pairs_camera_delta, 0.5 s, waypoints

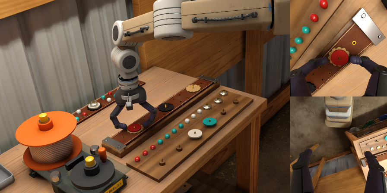R 510 -265 1189, 12 86 49, -92 28 -28, 126, tips 0 -74 146, 0 74 147. L -30 97 1228, 11 87 49, -99 12 2, 49, tips 0 33 130, 0 -32 131. Base. Camera 717, -11 -86 -49

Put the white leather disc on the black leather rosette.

R: position x=+0 y=+0 z=+0 | L: position x=+16 y=-16 z=-15 grip=+2 thumb thumb_x=+0 thumb_y=+1 thumb_z=+2 index index_x=+0 index_y=-1 index_z=+2 | base forward=+0 left=+0 turn_left=+0.0
